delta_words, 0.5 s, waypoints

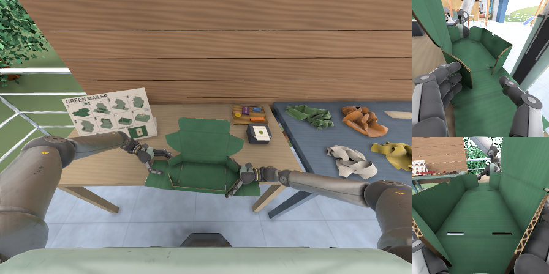R 90 655 314, -99 11 3, 3 -2 100, 126, tips 0 -101 126, 23 99 131, 0 93 135, -23 96 133. L -211 636 360, 88 26 -40, -41 1 -91, 71, tips 0 45 145, 23 -45 147, 0 -44 147, -23 -44 146. Base. Head 0 49. Camera 1462, 0 75 66, 100 0 0

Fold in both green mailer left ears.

R left 1 down 4 near 1 tipnear 1 tipleft 2t500503502i500500501m500498501r500498502 L right 60 down 2 near 35 ccw 18 open 1t500500500i500501500m500499500r500500500 B500500500 E500500
